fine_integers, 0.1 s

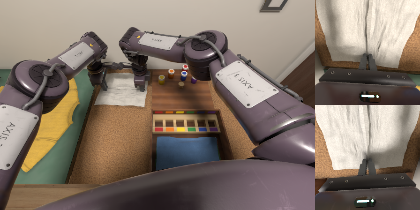R 610 -49 13, 1 0 -100, 97 -25 0, 6. L 661 141 13, 0 0 -100, -97 25 0, 5. Base. Camera 122 -16 600, 53 -13 -84, -23 -97 0
61003,-4896,1345,24854,19210,113,553,66111,14068,1335,-19224,24776,5,526,0,0,0

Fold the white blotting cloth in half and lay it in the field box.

60925,-4983,749,24894,19219,52,709,66096,14011,714,-19213,24820,3,608,-8,8,3
